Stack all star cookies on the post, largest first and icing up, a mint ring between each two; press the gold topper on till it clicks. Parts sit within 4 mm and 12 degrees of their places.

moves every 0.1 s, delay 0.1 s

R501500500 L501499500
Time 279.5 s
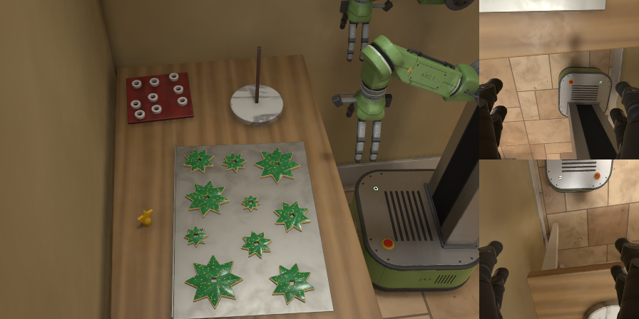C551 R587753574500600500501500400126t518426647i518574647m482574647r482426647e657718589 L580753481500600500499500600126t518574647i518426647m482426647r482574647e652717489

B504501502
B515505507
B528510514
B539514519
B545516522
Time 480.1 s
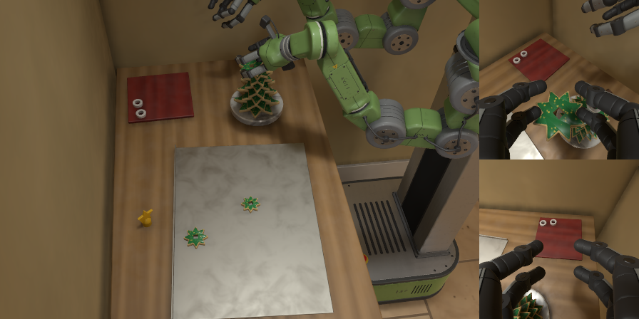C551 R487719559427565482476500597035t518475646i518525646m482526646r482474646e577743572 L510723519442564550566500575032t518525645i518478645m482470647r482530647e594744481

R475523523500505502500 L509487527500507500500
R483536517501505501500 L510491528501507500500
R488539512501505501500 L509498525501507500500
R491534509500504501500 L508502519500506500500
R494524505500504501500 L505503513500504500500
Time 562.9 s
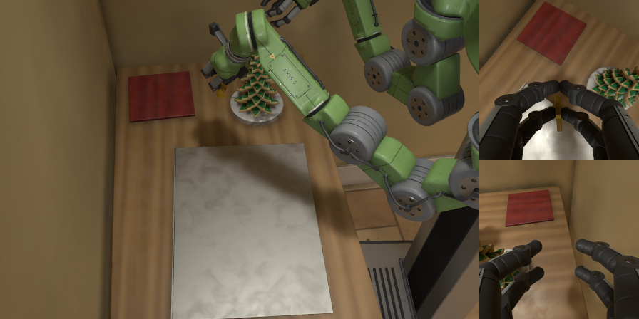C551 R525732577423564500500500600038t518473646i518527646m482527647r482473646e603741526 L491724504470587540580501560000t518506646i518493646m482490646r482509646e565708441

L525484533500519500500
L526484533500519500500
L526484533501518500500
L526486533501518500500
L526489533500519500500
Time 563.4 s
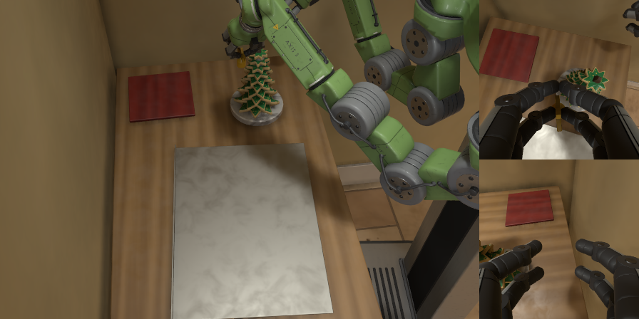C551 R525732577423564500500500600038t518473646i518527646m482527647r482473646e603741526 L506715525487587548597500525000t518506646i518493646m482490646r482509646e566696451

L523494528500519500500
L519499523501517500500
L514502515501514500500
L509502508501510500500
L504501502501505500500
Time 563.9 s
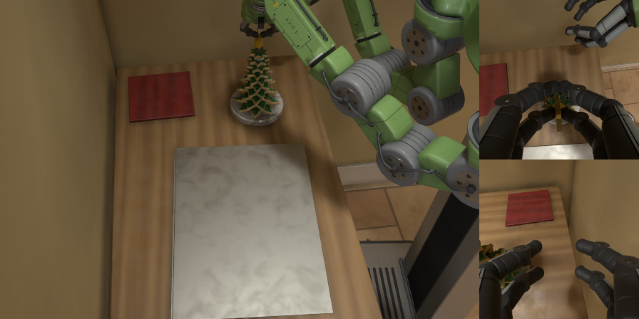C551 R525732578423564500500500600038t518473646i518527646m482527647r482473646e603741526 L517714538503587549600500494000t518506646i518493646m482490646r482509646e565691457

hold
L501499498
L501499498500500500500
hold
L501499499500501500500
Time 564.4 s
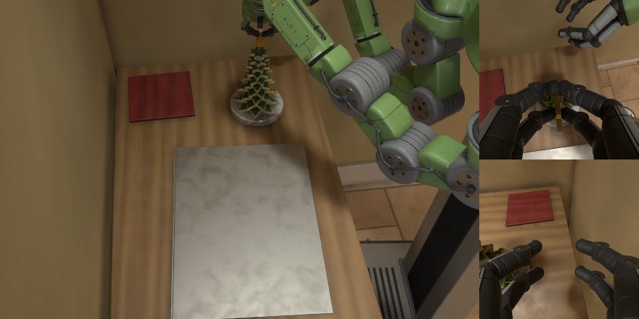C551 R525732577423564500500500600038t518473646i518527646m482527647r482473646e603741526 L517714538505587550600500491000t518506646i518493646m482490646r482509646e565690457

L501500499500505500500e495500503
L500502499500509500500e492502504
L500503499500507500500
R501499499 L501503499
L502506498t500497499i500504498
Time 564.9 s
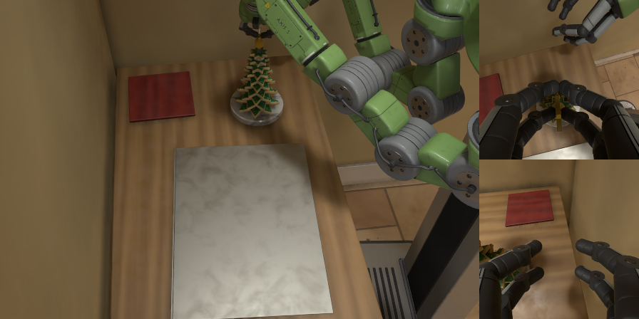C551 R525732577423564500500500600038t518473646i518527646m482527647r482473646e603741526 L517715539509587549598500481000t518506646i518493646m482490646r482509646e563691458

L503507498
L502507499
L501506499t500498499
L501507499
L501508499
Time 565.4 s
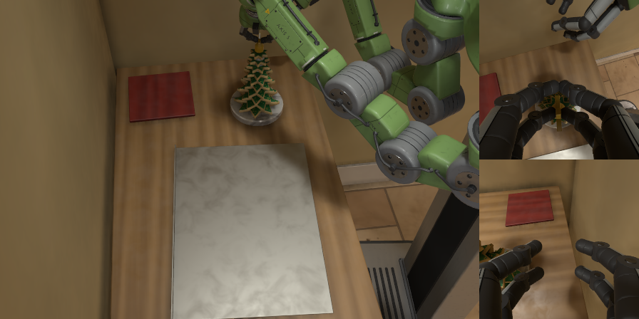C551 R525732577423564500500500600038t518473646i518527646m482527647r482473646e603741526 L517719539509587549598500481000t518506646i518493646m482490646r482509646e563694458

L502511499
L502513500
L501515500
L501517501
hold
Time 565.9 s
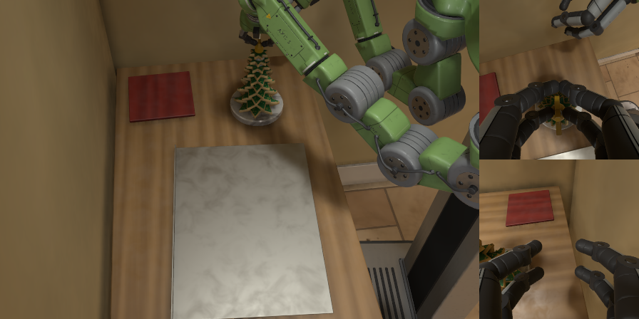C551 R525731577423564500500500600038t518473646i518527646m482527647r482473646e603741526 L517722539508586550598501482000t518506646i518493646m482487646r482512646e563697458

L501514500
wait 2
L501518500
L501521500i500503499
L501522500
hold
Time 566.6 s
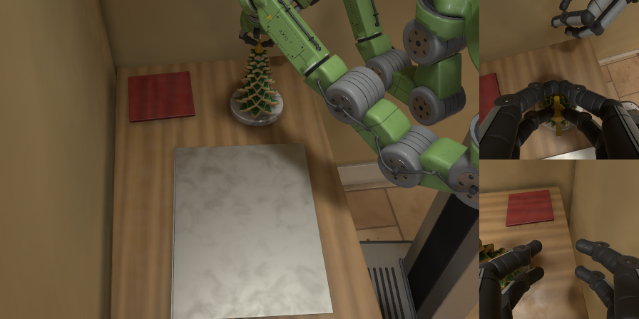C551 R525731577423564500500500600038t518473646i518527646m482527647r482473646e603741526 L517723539508586550598502482000t518506646i518493646m482486646r482512646e563698458

hold
L500519500
L500514500
L500508499
L500502498
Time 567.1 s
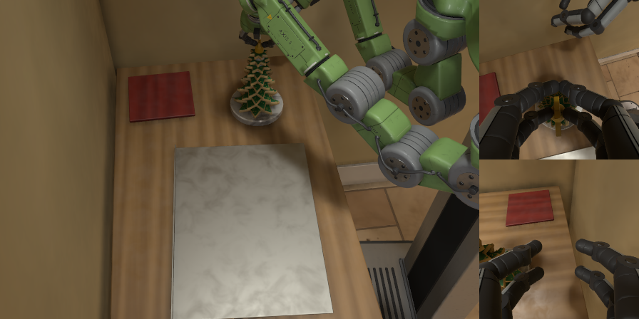C551 R525732577423564500500500600038t518473646i518527646m482527647r482473646e603741526 L517722539508587549598501481000t518506646i518493646m482486646r482512646e563697458

L500498498
L501496498
L501494498
L502493498
L502493498
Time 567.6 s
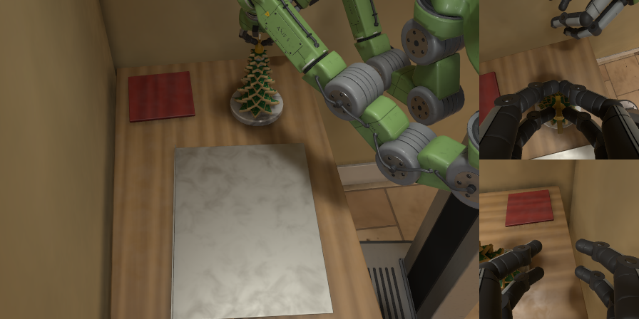C551 R525732578423564500500500600038t518473646i518527646m482527647r482473646e603741526 L517720539509587549598500482000t518506646i518493646m482490646r482511647e563695458

L502494499i500504498
L501493499t500497499
hold
hold
Lt500498499
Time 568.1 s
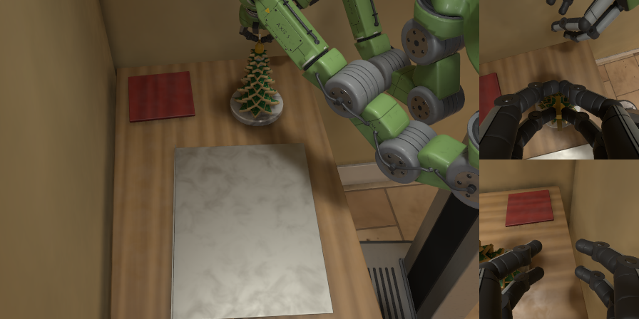C551 R525732577423564500500500600038t518473646i518527646m482527647r482473646e603740526 L517718539509587549598500482000t518506646i518493646m482490646r482510646e563693458

hold
Li500503499
L502498498t500504500i500497500m500498500r500502499
L502497498t500516501i500485501m500487501r500512500
L501497499t500522501i500479501m500481501r500519501
L501497498t500518500i500481500m500483500r500517501
L500495491501500500500i500489500m500490500
L499493482502500500500
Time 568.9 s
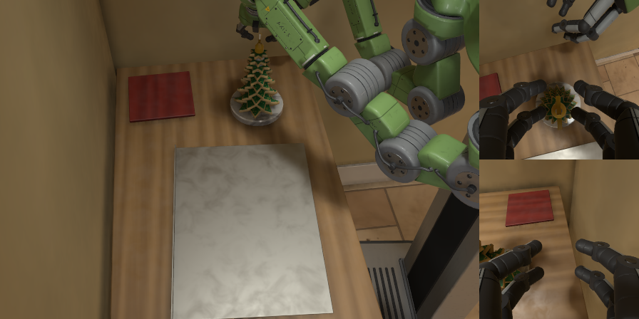C551 R525732577423564500500500600038t518473646i518527646m482527647r482473646e603740526 L517717538509587549598500481039t518528647i518473647m482473647r482527647e563692457

Re499499501 L497491473507500499500e497515480
L495488465512500498500
L494488460514500497500
L493488458515500496500
L494492458515501496500
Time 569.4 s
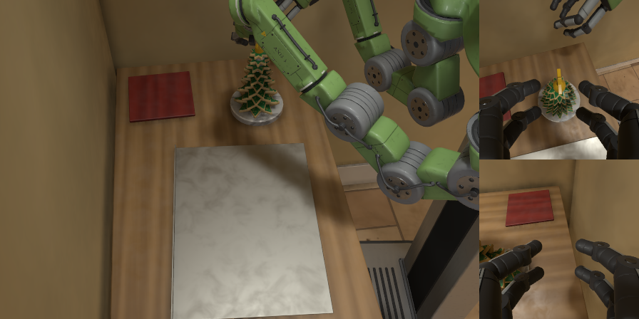C551 R525732577423564500500500600038t518473646i518527646m482527647r482473646e603740526 L514712524511578562598501482044t518530647i518470647m482470647r482530647e563700445

L494494459515501497500
L495496463514500497500
L496496469513500497500
L497494480511501498500
L499492490509501498500
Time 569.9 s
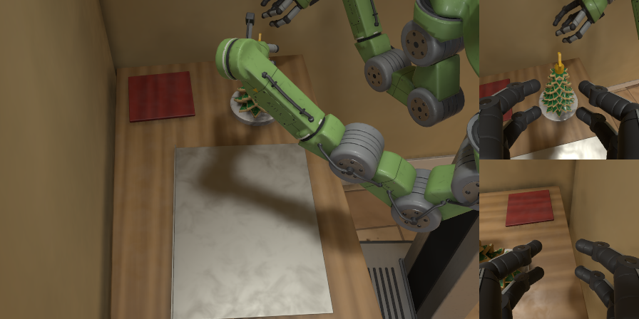C551 R525732577423564500500500600038t518473646i518527646m482527647r482473646e603740526 L511708503515556582598500482044t518530647i518470647m482470647r482530647e563712426

Le497508496
L501498499502500500500
L501499499501500500500
hold
hold
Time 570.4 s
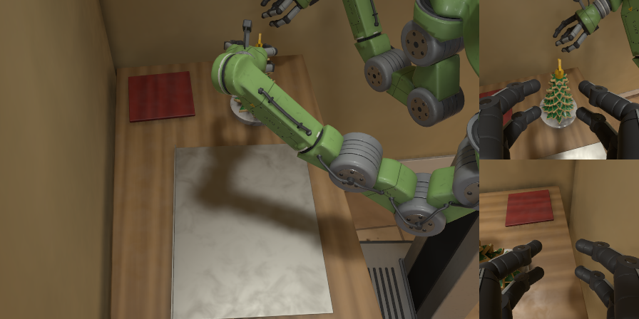C551 R525732578423564500500500600038t518473646i518527646m482527647r482473646e603740526 L510706502516550585598500482044t518530647i518470647m482470647r482530647e563713425

hold
hold
hold
L502499499
hold
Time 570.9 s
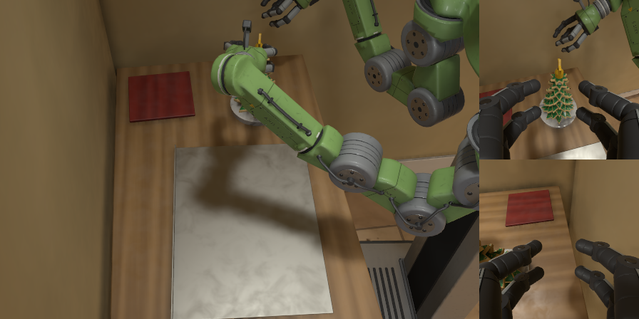C551 R525732577423564500500500600038t518473646i518527646m482527647r482473646e603740526 L510706502516550585598500482044t518530647i518470647m482470647r482530647e563713425

hold
hold
hold
hold
hold
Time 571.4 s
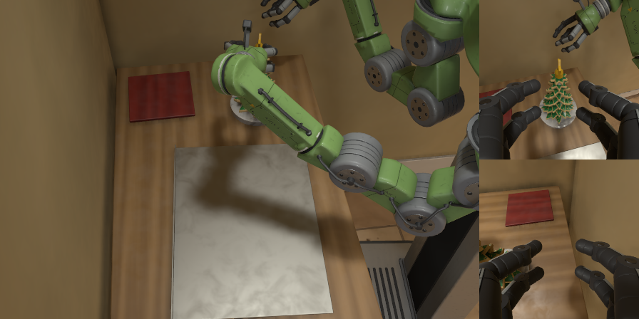C551 R525732577423564500500500600038t518473646i518527646m482527647r482473646e603740526 L510706502516550585598500482044t518530647i518470647m482470647r482530647e563713425

done
